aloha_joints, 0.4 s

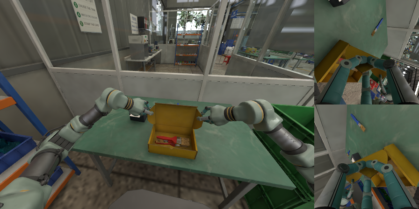R joints 61 42 -44 111 -139 85 24, 596 -131 193, 56 53 -64, -78 7 -63, 1, tips 0 -9 145, 6 2 145, -7 7 145. L joints 59 43 -41 112 -140 86 23, 592 151 194, 58 -51 -64, 77 9 63, 1, tips 0 8 146, 7 -2 145, -7 -7 145. Torso joints 304. Base. Camera 114 17 560, 83 16 -54, 19 -98 0
[1.032, 0.754, -0.713, 1.962, -2.436, 1.506, 0.400, 0.01, 0.000, 0.008, 0.146, 0.007, -0.002, 0.145, -0.007, -0.007, 0.145, 1.071, 0.727, -0.770, 1.936, -2.418, 1.476, 0.415, 0.01, 0.000, -0.009, 0.145, 0.006, 0.002, 0.145, -0.007, 0.007, 0.145, 0.304, 0.000, 0.000, 0.000]

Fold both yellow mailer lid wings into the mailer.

[0.986, 0.687, -0.693, 2.066, -2.629, 1.604, 0.780, 0.00, 0.000, 0.001, 0.142, -0.003, 0.002, 0.140, -0.002, -0.001, 0.141, 1.017, 0.664, -0.744, 2.043, -2.616, 1.566, 0.801, 0.00, 0.000, -0.003, 0.142, -0.004, -0.002, 0.140, -0.002, 0.001, 0.141, 0.304, 0.000, 0.000, 0.000]
